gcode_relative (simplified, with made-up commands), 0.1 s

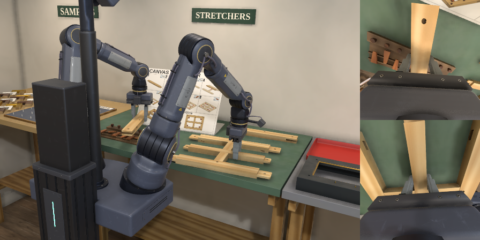R 368 -381 16, -1 0 -100, -99 -13 1, 33. L 395 107 77, 0 2 -100, 33 -94 -1, 45. Base. Camera -885 -812 560, 84 46 -30, 49 -87 2

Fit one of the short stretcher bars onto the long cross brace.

T1 G91 G1 X0.0 Y0.0 Z0.0 A0.0 B0.0 C0.0 S23.7
T2 G91 G1 X-1.5 Y-28.2 Z-1.5 A0.0 B0.0 C-2.4 S34.7
